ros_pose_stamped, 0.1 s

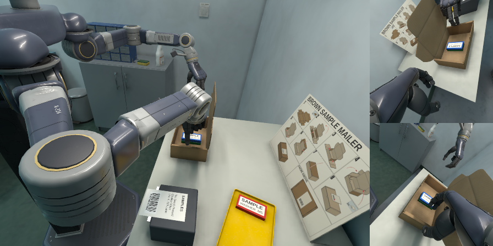R 470 -154 908, 1 0 -100, 36 93 1, 50, tips 15 14 124, 24 79 125, 7 80 125, -10 40 66, -21 40 59. L 574 179 936, -7 11 -99, -49 86 13, 42, tips 15 -18 124, 24 -75 125, 6 -75 125, -10 -40 67, -22 -39 59. Base. Camera 316 -654 1319, 22 80 -56, 97 -22 6
right_pose: {position: {x: 0.4695, y: -0.1543, z: 0.9079}, orientation: {x: 0.182, y: 0.983, z: 0.002, w: 0.004}}
right_gripper: {position: 0.0502}
right_thumb: {thumb_x: 0.0148, thumb_y: 0.0142, thumb_z: 0.1245}
right_index: {index_x: 0.0239, index_y: 0.0793, index_z: 0.1254}
right_middle: {middle_x: 0.0065, middle_y: 0.0796, middle_z: 0.1254}
right_ring: {ring_x: -0.0098, ring_y: 0.0402, ring_z: 0.0662}
right_little: {little_x: -0.0212, little_y: 0.0400, little_z: 0.0586}
left_pose: {position: {x: 0.5745, y: 0.1786, z: 0.9356}, orientation: {x: 0.254, y: -0.965, z: -0.065, w: 0.020}}
left_gripper: {position: 0.0417}
left_thumb: {thumb_x: 0.0151, thumb_y: -0.0182, thumb_z: 0.1244}
left_index: {index_x: 0.0239, index_y: -0.0749, index_z: 0.1250}
left_middle: {middle_x: 0.0064, middle_y: -0.0749, middle_z: 0.1250}
left_ring: {ring_x: -0.0096, ring_y: -0.0403, ring_z: 0.0667}
left_little: {little_x: -0.0217, little_y: -0.0395, little_z: 0.0592}
base: {forward: 0.0000, left: 0.0000, turn_left: 0.000}

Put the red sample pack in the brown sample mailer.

right_pose: {position: {x: 0.4490, y: -0.2041, z: 0.9129}, orientation: {x: 0.187, y: 0.982, z: 0.002, w: -0.003}}
right_gripper: {position: 0.0505}
right_thumb: {thumb_x: 0.0150, thumb_y: 0.0142, thumb_z: 0.1245}
right_middle: {middle_x: 0.0065, middle_y: 0.0794, middle_z: 0.1254}
right_little: {little_x: -0.0213, little_y: 0.0391, little_z: 0.0595}
left_pose: {position: {x: 0.5751, y: 0.1785, z: 0.9374}, orientation: {x: 0.254, y: -0.965, z: -0.065, w: 0.020}}
left_thumb: {thumb_x: 0.0150, thumb_y: -0.0182, thumb_z: 0.1244}
left_middle: {middle_x: 0.0063, middle_y: -0.0744, middle_z: 0.1251}
left_ring: {ring_x: -0.0096, ring_y: -0.0403, ring_z: 0.0666}
left_little: {little_x: -0.0216, little_y: -0.0395, little_z: 0.0593}
base: {forward: 0.0000, left: 0.0001, turn_left: 0.000}
